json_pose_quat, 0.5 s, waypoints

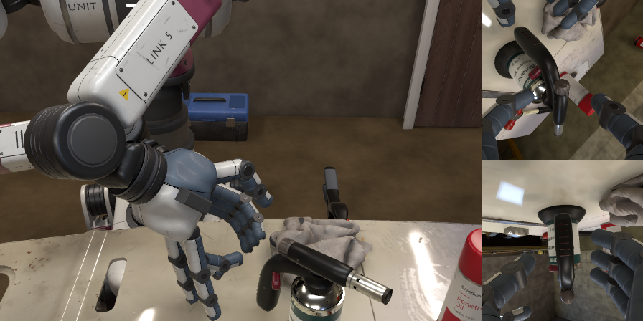R 539 116 146, 62 60 -50, -70 72 0, 57, tips 0 -38 145, 23 37 146, 0 37 147, -23 36 147. L 602 127 245, -18 70 -69, -54 51 66, 58, tips 0 39 145, 23 -100 131, 0 -37 146, -23 -100 131. Camera 1075 66 675, -81 10 -57, 12 99 0
{"right": {"position": [0.539, 0.116, 0.146], "rotation": [0.465, -0.325, 0.802, 0.188], "gripper": 0.057, "thumb": [0.000, -0.038, 0.145], "index": [0.023, 0.037, 0.146], "middle": [0.000, 0.037, 0.147], "ring": [-0.023, 0.036, 0.147]}, "left": {"position": [0.602, 0.127, 0.245], "rotation": [0.030, -0.299, 0.869, 0.392], "gripper": 0.058, "thumb": [0.000, 0.039, 0.145], "index": [0.023, -0.100, 0.131], "middle": [0.000, -0.037, 0.146], "ring": [-0.023, -0.100, 0.131]}}

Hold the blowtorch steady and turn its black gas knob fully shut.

{"right": {"position": [0.513, 0.091, 0.169], "rotation": [0.464, -0.325, 0.802, 0.188], "gripper": 0.058, "middle": [0.000, 0.038, 0.147], "ring": [-0.023, 0.038, 0.147]}, "left": {"position": [0.598, 0.106, 0.265], "rotation": [0.045, -0.308, 0.880, 0.359], "gripper": 0.060, "index": [0.023, -0.102, 0.130], "middle": [0.000, -0.039, 0.146], "ring": [-0.023, -0.102, 0.130]}}
